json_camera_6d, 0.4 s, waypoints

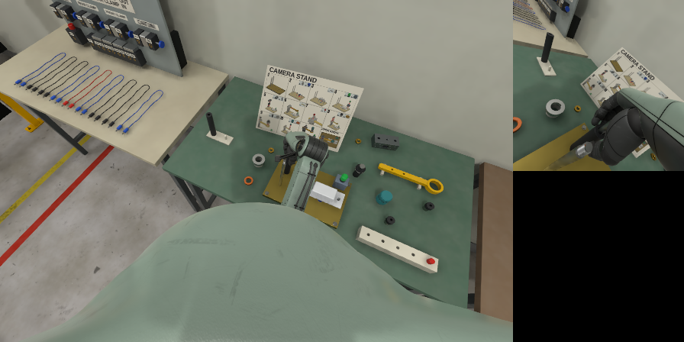R 135 -60 944, -2 47 88, -6 -88 47, 32, tips 19 29 149, 32 79 150, 8 81 150, -13 51 69. Base. Camera 942, 0 -49 -87
{"arm": {"position": [0.135, -0.060, 0.944], "rotation": [-0.998, 0.044, -0.041, -0.058, -0.881, 0.469], "gripper": 0.032, "thumb": [0.019, 0.029, 0.149], "index": [0.032, 0.079, 0.150], "middle": [0.008, 0.081, 0.150], "ring": [-0.013, 0.051, 0.069]}, "base": [0.000, 0.000, 0.000]}

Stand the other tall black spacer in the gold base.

{"arm": {"position": [0.135, -0.064, 0.938], "rotation": [-0.998, 0.044, -0.041, -0.058, -0.881, 0.469], "gripper": 0.042, "thumb": [0.019, 0.025, 0.149], "index": [0.031, 0.088, 0.150], "middle": [0.008, 0.088, 0.150], "ring": [-0.013, 0.049, 0.079]}, "base": [0.000, 0.000, 0.000]}
